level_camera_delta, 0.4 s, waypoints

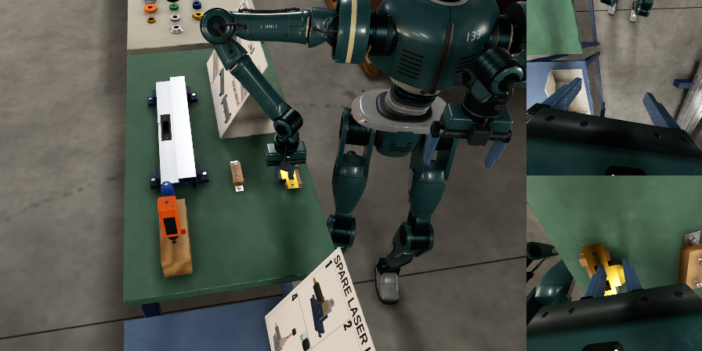R 75 1048 958, -2 100 0, -99 -2 -13, 29. L 398 676 672, 0 100 0, 100 0 -8, 110. Base. Camera 1070, 1 74 68, 100 -2 0

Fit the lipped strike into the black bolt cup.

R367435476500499500471 L500500500 B500500500
